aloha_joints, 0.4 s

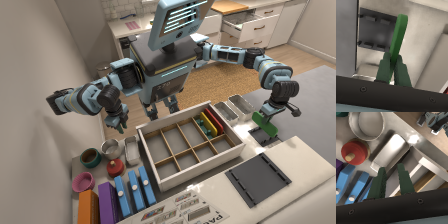R joints 132 91 -84 136 -72 107 -171, 296 -390 196, 0 0 -100, -62 79 0, 22. L joints 121 31 -90 66 93 -95 27, 625 242 149, 0 0 -100, -15 -99 0, 9. Torso joints 424. Base. Camera 825 -419 802, -60 32 -73, 52 85 -6
[2.105, 0.536, -1.566, 1.155, 1.629, -1.655, 0.473, 0.08, 2.312, 1.596, -1.461, 2.380, -1.265, 1.862, -2.980, 0.20, 0.424, 0.000, 0.000, 0.000]

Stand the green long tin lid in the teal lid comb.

[2.136, 0.543, -1.515, 1.427, 1.668, -1.708, 0.745, 0.06, 2.312, 1.596, -1.460, 2.380, -1.265, 1.862, -2.980, 0.20, 0.424, 0.000, 0.000, 0.000]
